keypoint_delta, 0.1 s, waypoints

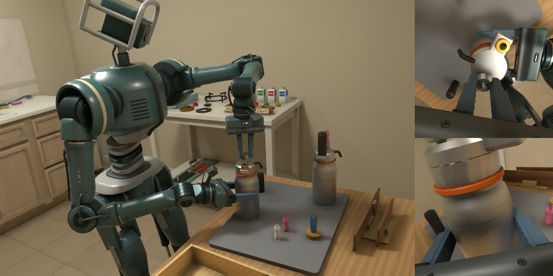R 84 528 1004, 95 16 28, 28 0 -96, 74. L 84 407 1020, -2 100 -1, -100 -2 -6, 20. Base. Camera 631, -3 32 95, 100 9 0

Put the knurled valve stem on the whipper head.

R499500500502501492498501509 L500501500523501515475500484 B500500500
